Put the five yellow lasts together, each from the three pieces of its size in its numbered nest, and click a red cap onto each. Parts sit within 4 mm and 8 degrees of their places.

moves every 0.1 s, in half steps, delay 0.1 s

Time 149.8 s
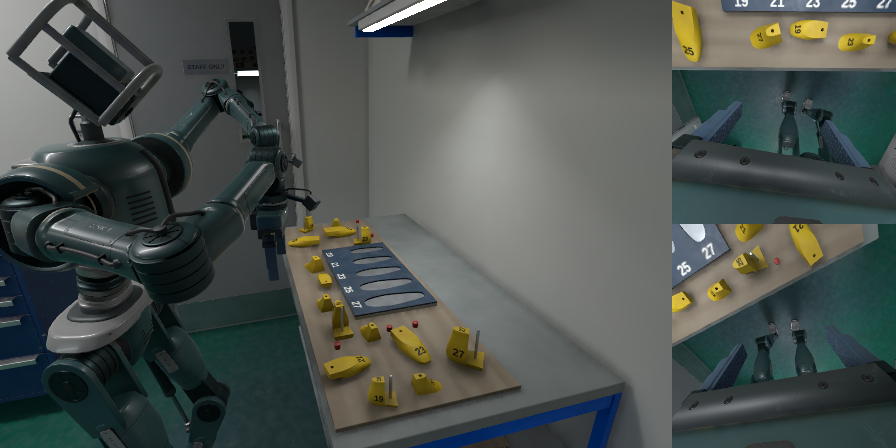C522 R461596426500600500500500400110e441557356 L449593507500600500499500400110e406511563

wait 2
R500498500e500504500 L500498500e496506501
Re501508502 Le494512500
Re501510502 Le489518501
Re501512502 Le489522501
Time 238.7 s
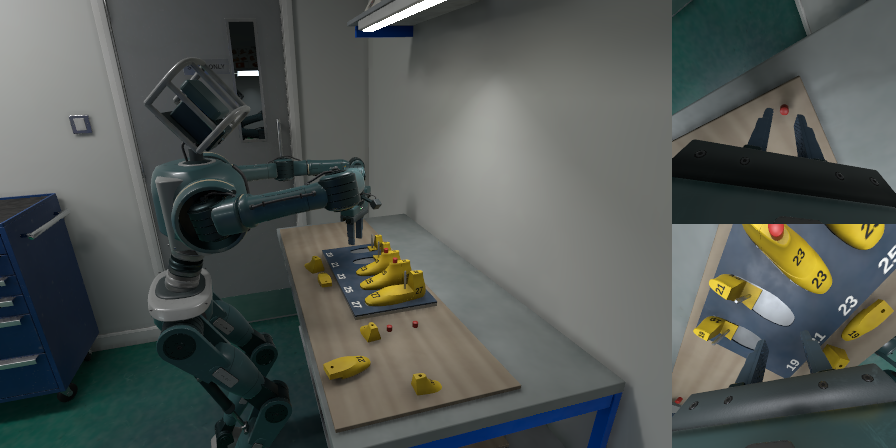C522 R507628526500600501443500418046e497563453 L519641628500600500589500453030e445584617

R427524421500584502500e485490424
R427522421500580502500e481490426
R423524417498572502500e479500424
R429528423498554502500e479510432
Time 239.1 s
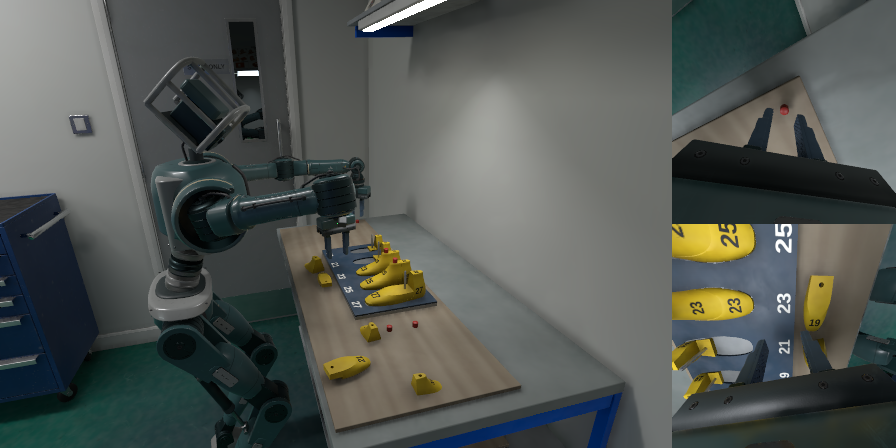C522 R494632511500600501410500457046e494562437 L519641628500600500589500453030e445584617

R451534449500528502500e485512456
R476532474
R492520490
hold
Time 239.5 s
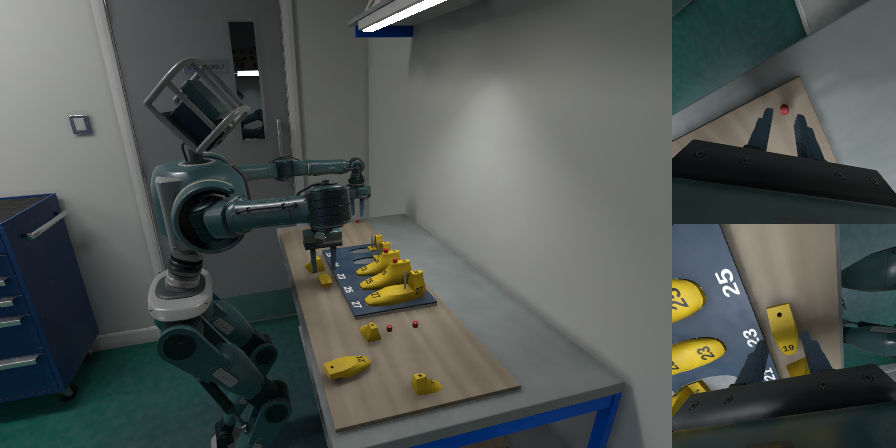C522 R483639499500600500402500481046e490564427 L519641628500600500589500453030e445584617

hold
hold
R500518498
R502536498498500500500
R502540498
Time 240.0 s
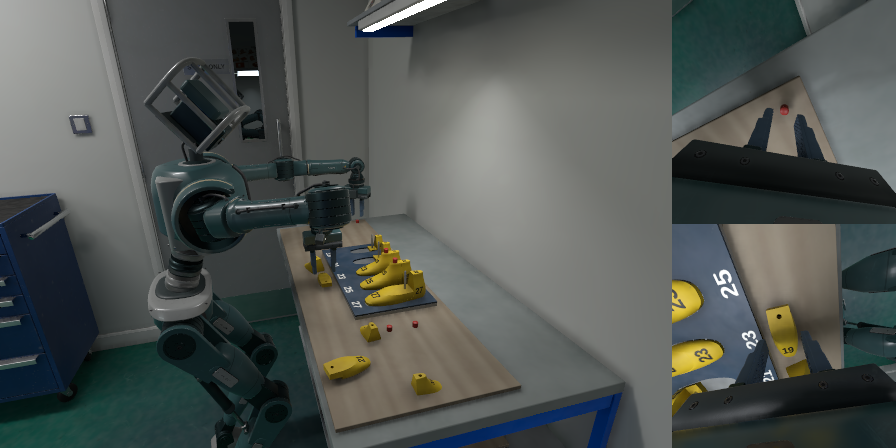C522 R483639499500600500402500481046e491565427 L519641628500600500589500453030e445584617

R500532500500500500482
R500518500
hold
hold
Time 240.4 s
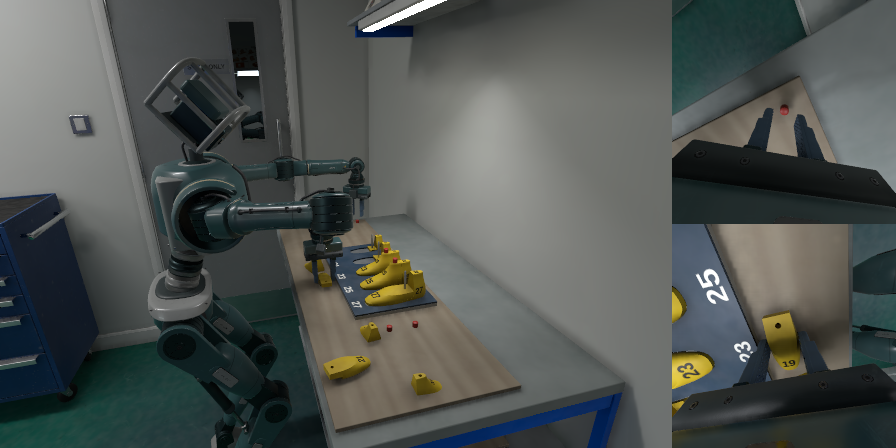C522 R483647499499600500402499481039e492568428 L519641628500600500589500453030e445584617

R500496500
R500472500
R504442504500498500500
R516412522500486500500
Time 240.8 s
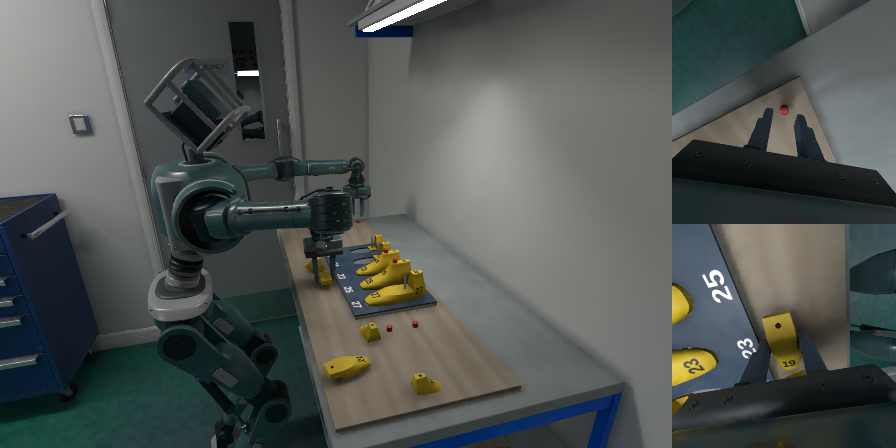C522 R483643499500600500402499481038e491567427 L519641628500600500589500453030e445584617

R531400543500470500500e500450530
R543424563500444500500e511462552
R551456573500424500500
R555482577502414500500
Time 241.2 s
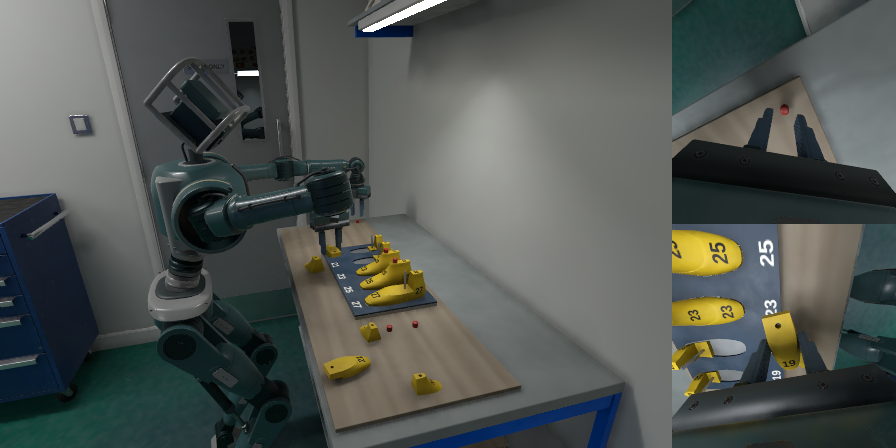C522 R489627507500600500409500460038e492559433 L519641628500600500589500453030e445584617

R555494579502414500500
R555498579502412500500
R555498579502412500500
R557498579502412500500
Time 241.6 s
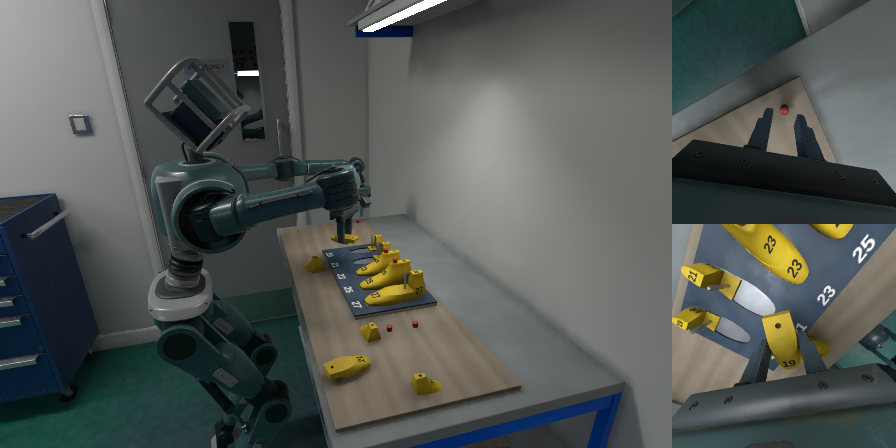C522 R501624523498600500450499414038e496561449 L519641628500600500589500453030e445584617

R557500579500414500500
R561500583500428500500
R561502585500444498500
R543518557500468498500
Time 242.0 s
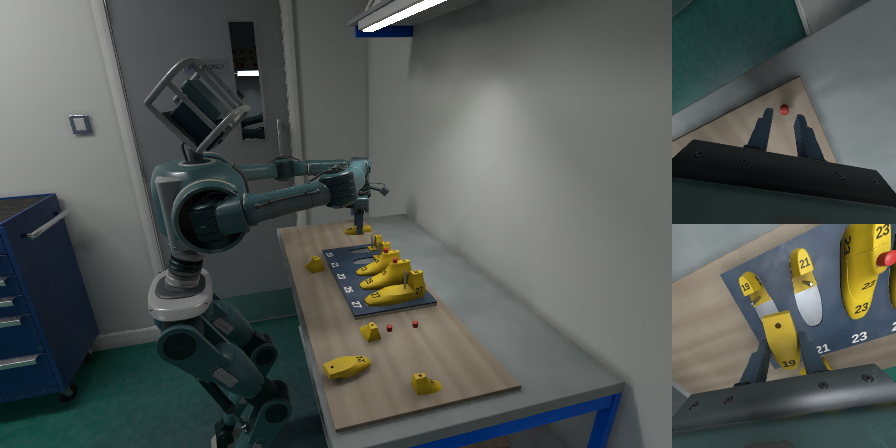C522 R514624543496600500512500401038e497566468 L519641628500600500589500453030e445584617

R518534524
R506528504
hold
hold
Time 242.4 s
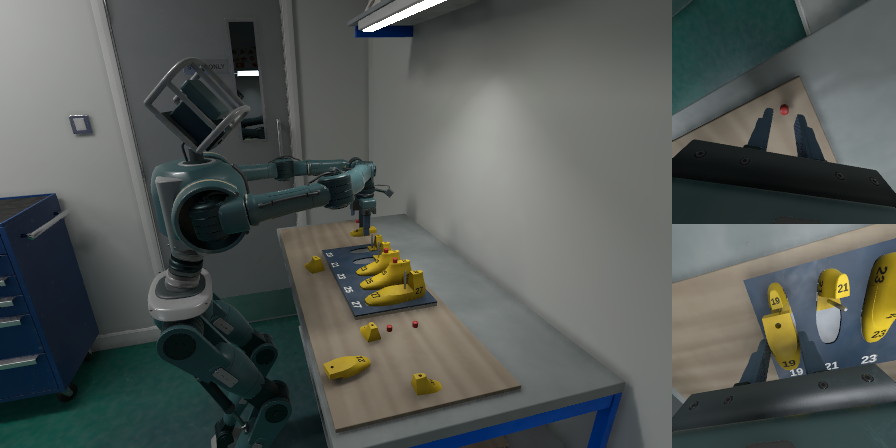C522 R518629548497600499521500402038e495570478 L519641628500600500589500453030e445584617

hold
R502504498
R502510498502500502500
R500514500
R500514500
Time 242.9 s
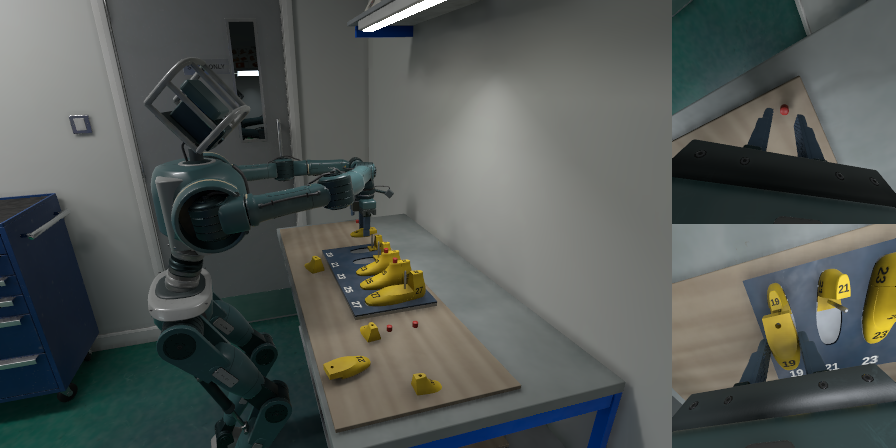C522 R518629548497600499521500402038e495571477 L519641628500600500589500453030e445584617

R500514500
R500516500
hold
R500504500
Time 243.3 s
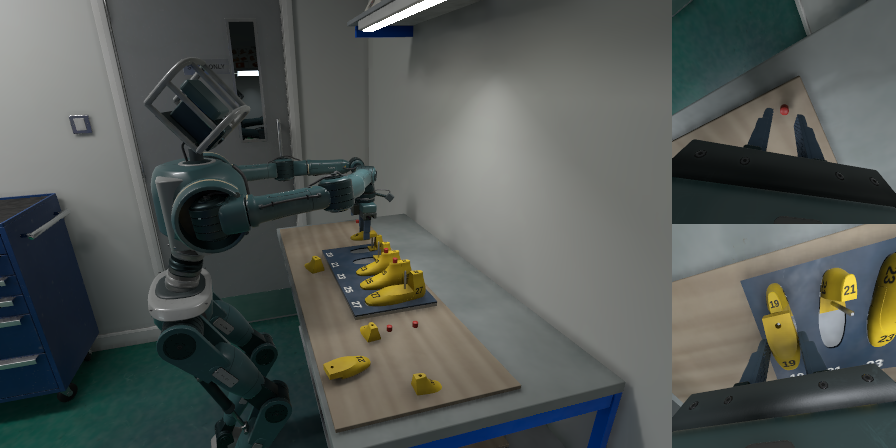C522 R518633548496600500521501402038e495572477 L519641628500600500589500453030e445584617

hold
hold
R500516500
R500534500
R500544498e500512502
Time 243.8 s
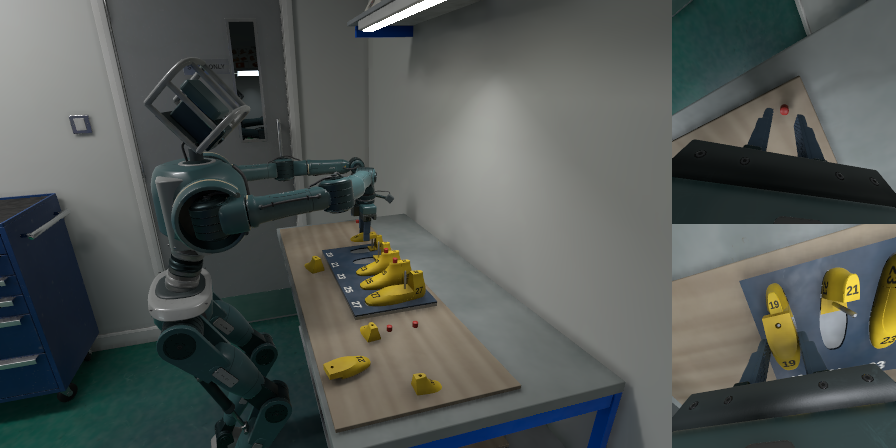C522 R518634548496600500521501402038e496573477 L519641628500600500589500453030e445584617

R500542498e500512502
R498532500
R498522500
R500510500
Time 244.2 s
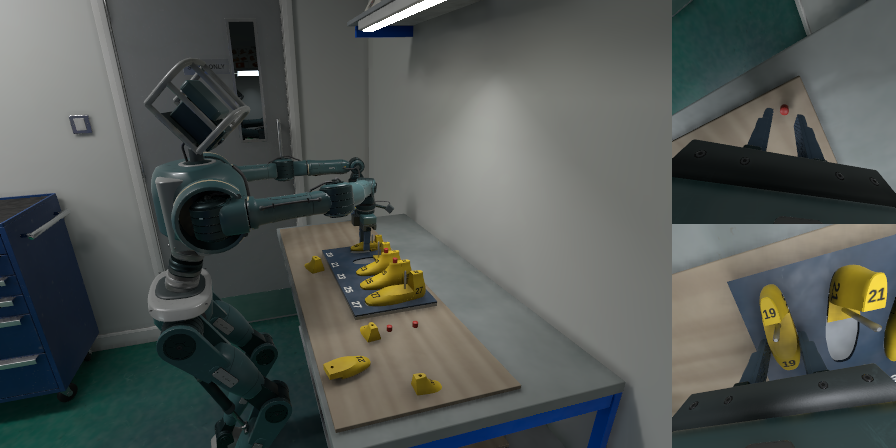C522 R518642548496600500521501402038e496576478 L519641628500600500589500453030e445584617

R500504500500500500513
hold
hold
hold
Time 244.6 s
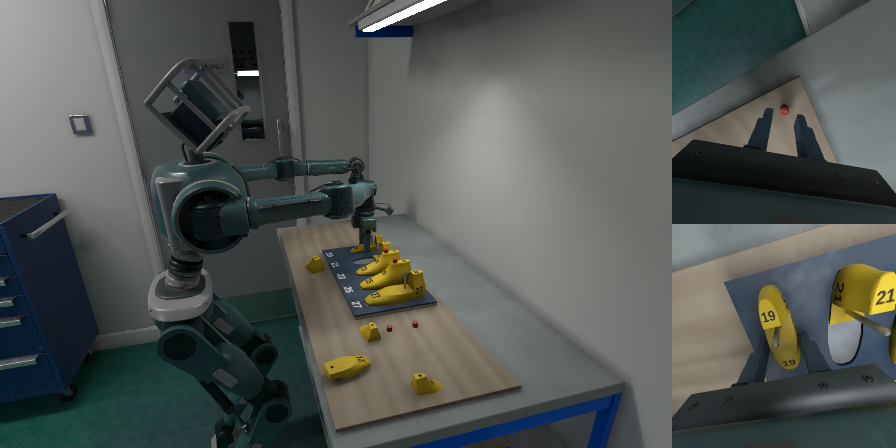C522 R518644548496600500521501402047e496577478 L519641628500600500589500453030e445584617

R500496500
R500472500
R500442500
R500408494
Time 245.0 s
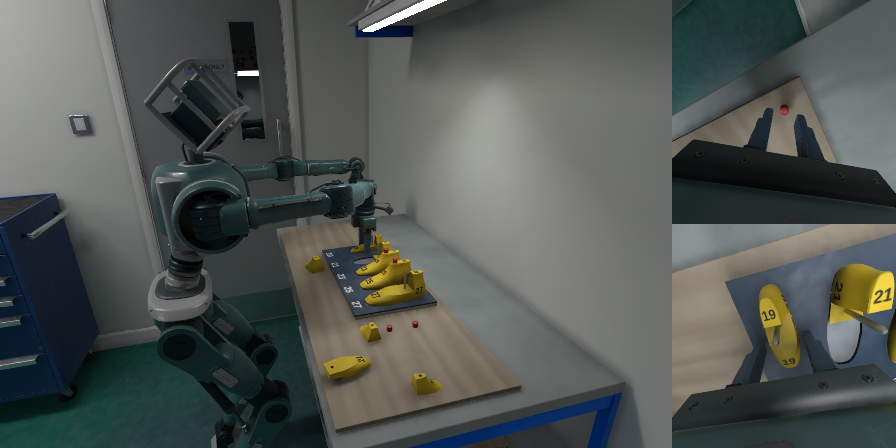C522 R518642548496600500521501402051e496576478 L519641628500600500589500453030e445584617

R502390482500502500500
R505398448500510500500
R507426412500524500488
R510466384500542500500
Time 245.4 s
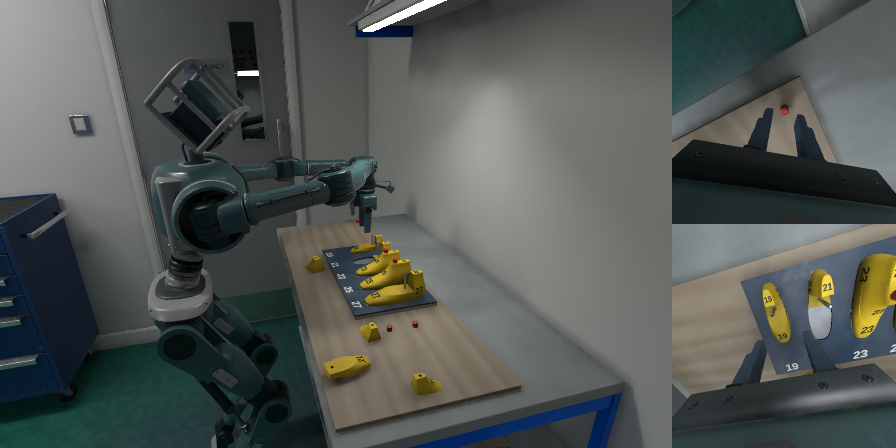C522 R519622543497600500518501402051e496566472 L519641629500600500589500453030e445584617

R512496372500560500500
R512512372498574502500
R510514378500582502500e482496388
R510516380500584500500
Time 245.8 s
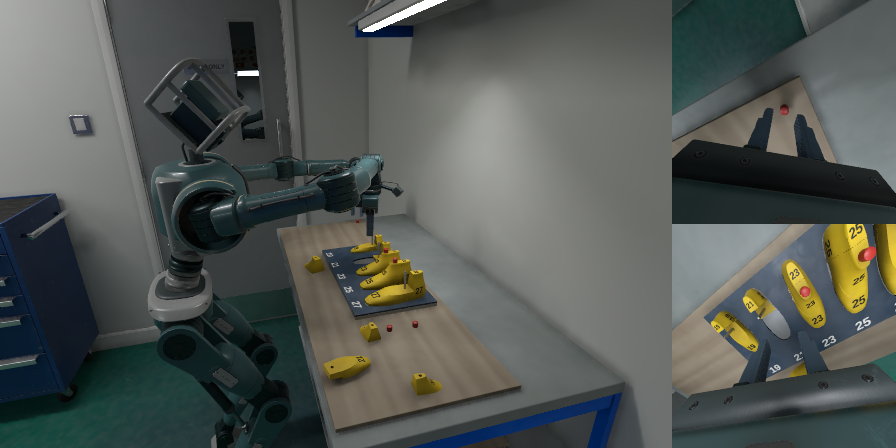C522 R521618521498600502486501401039e496563447 L519641628500600500589500453030e445584617

R510516380498584500500
R510514380498584500500
R510514382498584500500
R510514382500584500500
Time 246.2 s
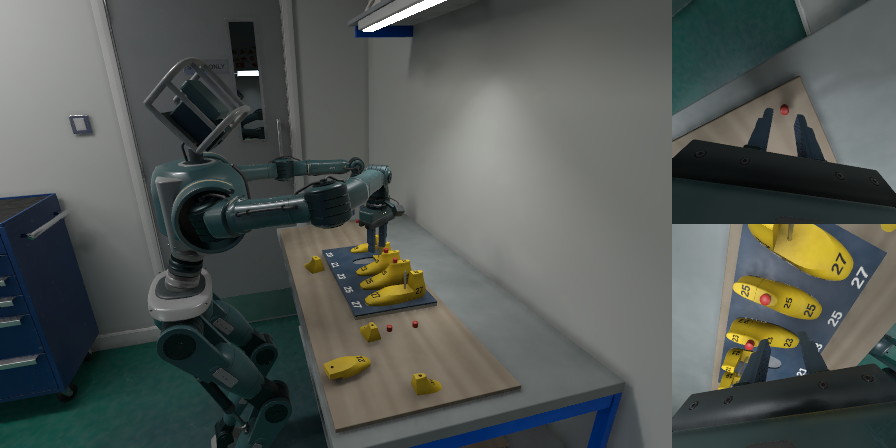C522 R523621496499600502431501427039e489563425 L519641628500600500589500453030e445584617

R510512382500584502500e451510423
R510512380498584502500e447508429
R508512382498584500500
R508514380498584500500
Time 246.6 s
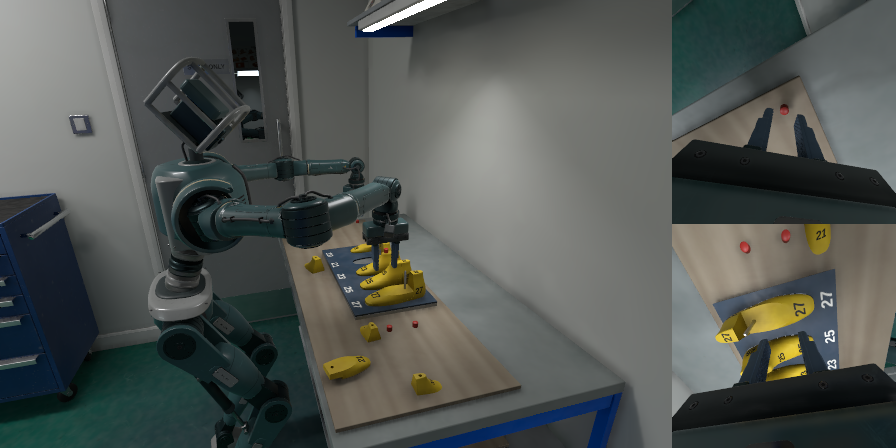C522 R525624468500600502401500488039e479566408 L519641628500600500589500453030e445584617

R510514380498584500500
R510514382498582502500
R508514382498582502500
R508512380500584500500
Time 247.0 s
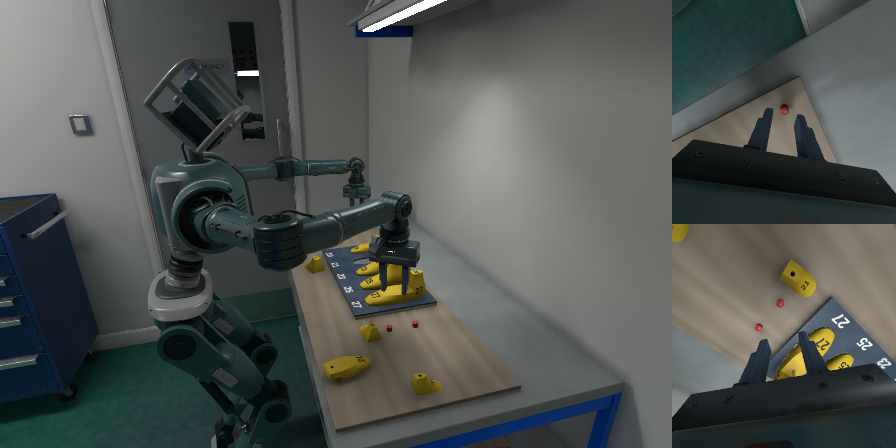C522 R528627443500600501412500548039e468571396 L519641628500600500589500453030e445584617

R510512380500584500500
R510512376498576502500
R510514372498566502500
R508514372498548500500
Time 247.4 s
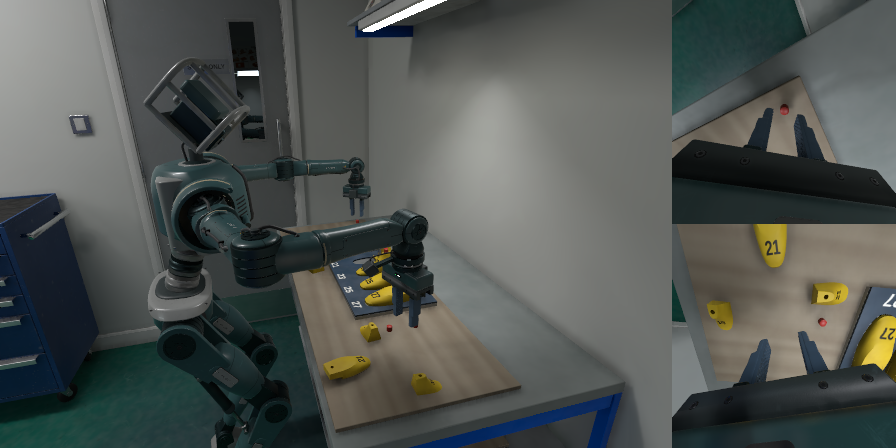C522 R530629417500600501455499589039e459575390 L519641628500600500589500453030e445584617

R508516380498532500500
R507524414498516500500
R503530454
R504522482
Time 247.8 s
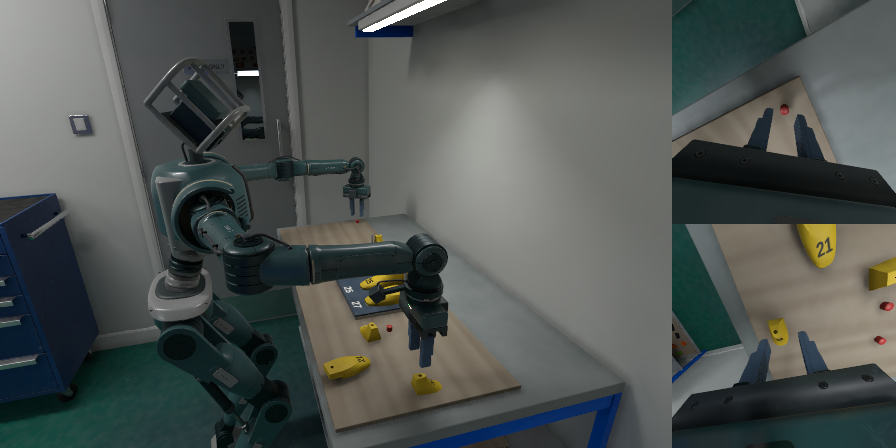C522 R531633393499600500481499598039e457576389 L519641628500600500589500453030e445584617

hold
hold
hold
hold
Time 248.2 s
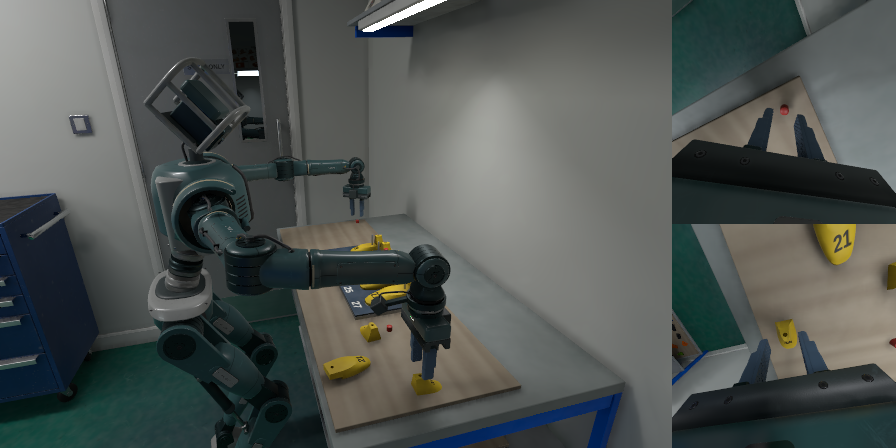C522 R532636391499600500480500598039e457577389 L519641628500600500589500453030e445584617

R500518502502500498500
R500536502
R500540502e504500504
R502532502500500500471e506498506
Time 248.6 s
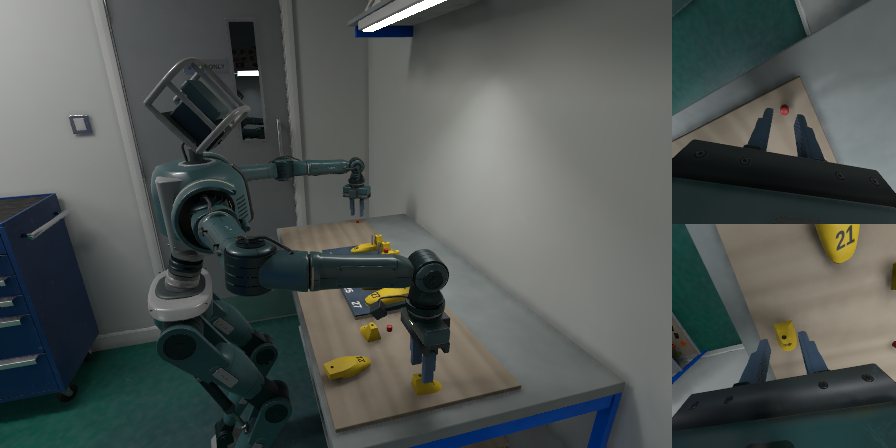C522 R532638391500600501480499598039e457577389 L519641628500600500589500453030e445584617

R500518500e502498504
hold
hold
hold
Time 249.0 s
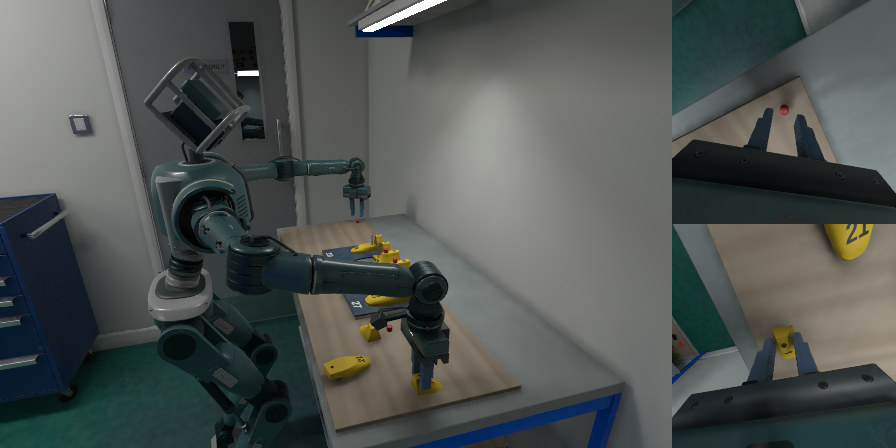C522 R532644391500600501480499598023e458577389 L519641628500600500588500453030e445584617

hold
R500496502
R500476510
R500458524
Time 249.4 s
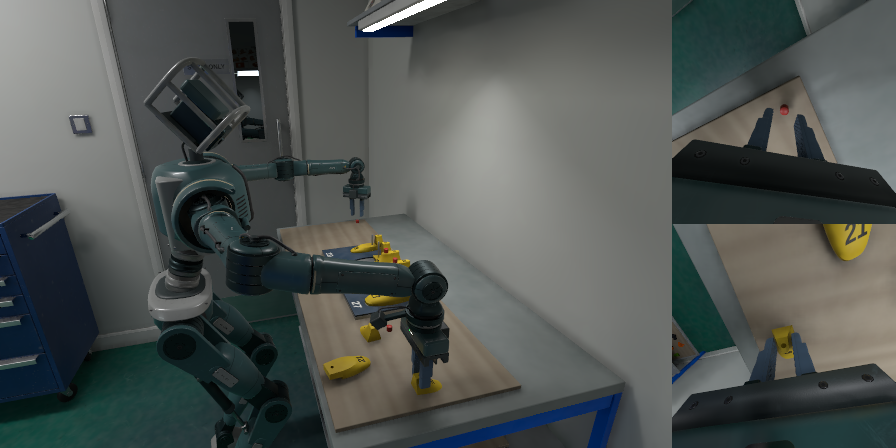C522 R532644391500600501480499598022e457577389 L519641628500600500589500453030e445584617

R499456564500492500500
R496464604500480500500
R496470626500462500500
R496470628500444500500
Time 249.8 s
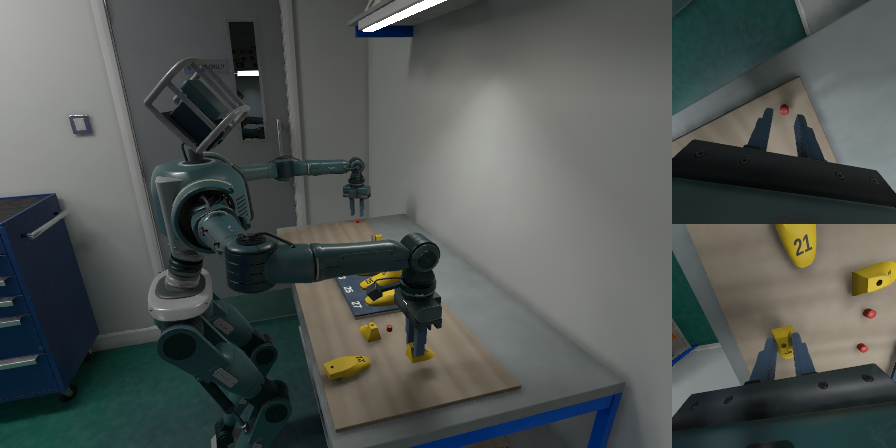C522 R531635407501600500471500596022e457576389 L519641628500600500589500453030e445584617

R496472626500430502500e538478525
R496472622502422502500
R496472620502418500500
R496474618500416500500
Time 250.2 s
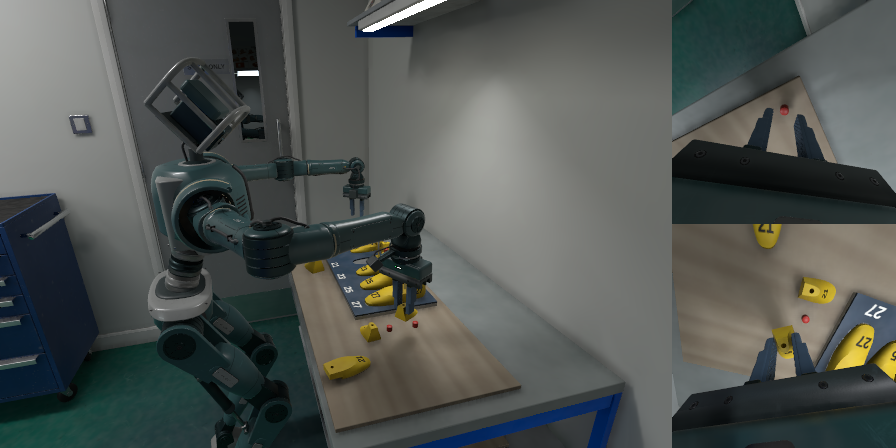C522 R530629433500600500427500568022e464572394 L519641628500600500589500453030e445584617

R496474618500416500500
R496474618500418500500e551474551
R496472618502418500500e551472557
R496472618502416500500e551472565
